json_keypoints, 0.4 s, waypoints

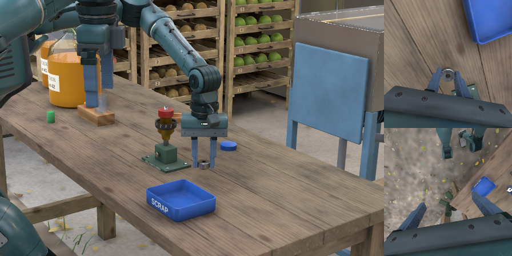R 353 -184 327, 0 0 -100, 0 100 0, 110. L 513 205 47, 0 0 -100, -100 -9 0, 30. Base. Camera 606 -1254 622, -8 95 -32, 100 9 1
{"right": {"points": [352.7, -184.5, 447.0, 353.2, -249.0, 326.7, 353.4, -119.0, 327.2]}, "left": {"points": [512.8, 204.9, 167.0, 488.1, 202.5, 46.9, 538.2, 206.9, 47.0]}, "base": [0.0, 0.0, 0.000]}

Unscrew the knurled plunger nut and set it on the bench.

{"right": {"points": [353.0, -184.1, 447.4, 353.2, -248.9, 327.3, 353.3, -118.9, 327.4]}, "left": {"points": [512.3, 205.9, 135.2, 502.5, 204.7, 15.1, 522.9, 206.3, 15.2]}, "base": [-0.4, -0.3, 0.000]}
